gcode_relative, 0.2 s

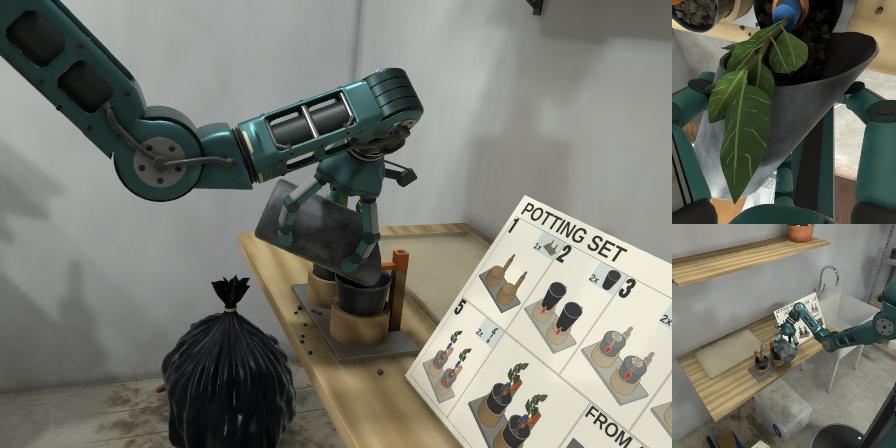R 522 -120 1057, -14 31 -94, -75 -65 -10, 102, tips 0 -74 150, 47 27 153, -44 25 153. Base. Camera -69 -717 1367, 68 66 -32, 71 -70 7

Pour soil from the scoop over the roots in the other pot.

G91 G1 X0.1 Y-2.8 Z-0.8 A1.1 B-1.8 C-0.9 S87.4
